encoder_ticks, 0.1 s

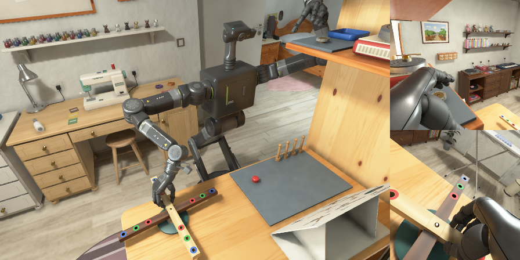R joints 71 94 -89 115 42 -78 123, 349 -565 78, 18 0 -98, 9 -100 2, 24, tips 15 25 125, 20 65 125, 4 64 125, -13 62 122, -27 61 110. L joints 118 43 -35 100 98 -85 66, 332 113 680, 14 -74 -65, -88 21 -43, 96, tips 15 12 123, 21 -106 124, 4 -106 125, -13 -107 122, -28 -104 102. Torso joints 290. Base. Camera 968 -710 848, -75 37 -55, 48 88 -7
2853,3116,1030,3358,2522,1165,3443,24,15,25,125,20,65,125,4,64,125,-13,62,122,-27,61,110,3389,2540,1647,3184,3161,1084,2801,96,15,12,123,21,-106,124,4,-106,125,-13,-107,122,-28,-104,102,290,0,0,2048

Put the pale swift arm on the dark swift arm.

2851,3108,1030,3351,2521,1156,3435,9,16,56,114,20,48,119,4,56,122,-12,56,120,-27,62,110,3389,2540,1647,3184,3161,1084,2801,96,15,12,123,21,-106,124,4,-106,125,-13,-107,122,-28,-104,102,290,0,0,2048
